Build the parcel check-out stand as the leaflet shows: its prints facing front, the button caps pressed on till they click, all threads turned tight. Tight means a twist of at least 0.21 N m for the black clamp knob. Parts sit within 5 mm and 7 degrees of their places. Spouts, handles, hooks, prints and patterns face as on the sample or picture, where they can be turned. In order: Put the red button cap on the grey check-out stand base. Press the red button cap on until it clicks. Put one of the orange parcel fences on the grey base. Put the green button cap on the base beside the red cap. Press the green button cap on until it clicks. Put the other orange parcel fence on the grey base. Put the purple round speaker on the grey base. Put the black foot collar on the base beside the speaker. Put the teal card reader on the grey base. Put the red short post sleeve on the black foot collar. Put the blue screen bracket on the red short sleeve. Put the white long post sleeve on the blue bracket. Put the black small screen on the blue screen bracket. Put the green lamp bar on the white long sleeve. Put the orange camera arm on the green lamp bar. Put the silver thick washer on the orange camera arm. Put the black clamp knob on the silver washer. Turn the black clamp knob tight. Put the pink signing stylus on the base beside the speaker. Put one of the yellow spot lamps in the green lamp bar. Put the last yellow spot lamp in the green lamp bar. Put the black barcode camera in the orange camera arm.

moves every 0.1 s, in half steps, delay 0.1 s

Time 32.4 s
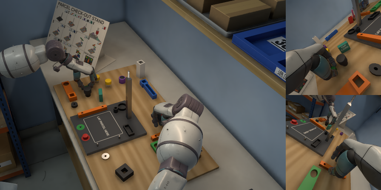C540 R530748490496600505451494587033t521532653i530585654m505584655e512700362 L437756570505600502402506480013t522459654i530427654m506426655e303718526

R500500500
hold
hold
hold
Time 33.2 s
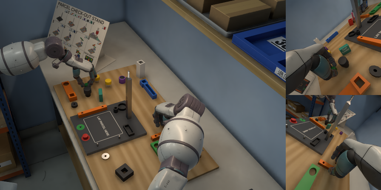C540 R531748491497600505451494587033t521532653i530585654m505584655e512699362 L437750570506600502402506482013t522459654i530427654m506426655e303716527

L504438427500530500500
L507458408499532502500
L508472399499530502500
L509482395499530502500
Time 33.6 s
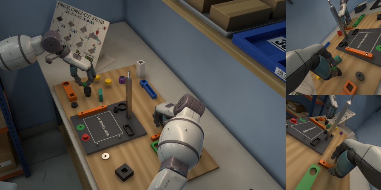C540 R531748490497600505451494587033t521532653i530585654m505584655e512699362 L438738553505600502400505504013t522459654i530427654m506426655e302711530

L506490393497530500500
L505494394497528500500t500487496m501507497
L502500394497528500500
L501504393497530500500
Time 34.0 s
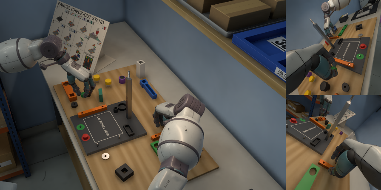C540 R531748491497600505451494587033t521532653i530585654m505584655e512699362 L439736531505600501403505525013t522459654i530427654m506426655e303709531

L501512393497530500500
L501520396498530499500e516514500
L500532403498530499500e518522497
L500540416497526500500
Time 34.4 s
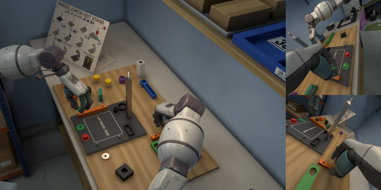C540 R531748491497600505451494587033t521532653i530585654m505584655e512699362 L439739508505600499411505545013t522459654i530427654m506426655e305710531

L501544447497518500500
L502540478498510499500
L502526494
hold
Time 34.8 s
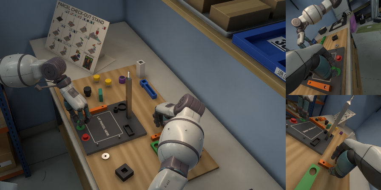C540 R531748491497600505451494587033t521532653i530585654m505584655e512699362 L440748499505600498417505555013t522459654i530427654m506426655e307714530

hold
L498500499
hold
L499504502
L500506503
